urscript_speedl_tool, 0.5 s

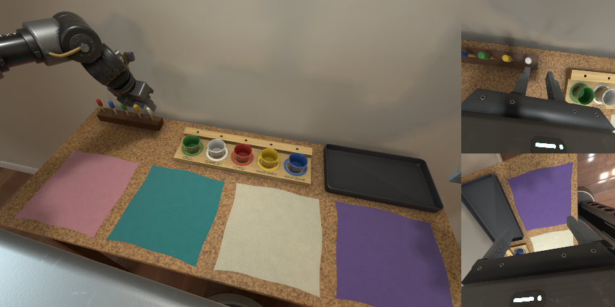R 413 354 171, 1 100 0, -26 0 -96, 110. L -275 470 585, 14 91 39, 94 0 -33, 33. Base. Head 16 51. Camera 1448, 0 78 63, 100 0 0

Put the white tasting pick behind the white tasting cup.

speedl(in_tool([0.000, 0.000, 0.000, 0.00, 0.00, 0.00]), a=5) # right
rq_move(0) # right
speedl(in_tool([0.032, -0.034, 0.058, 0.02, 0.01, -0.02]), a=5) # left
rq_move(179) # left
set_base([0.000, 0.000, 0.000])
set_head([0.00, 0.00])
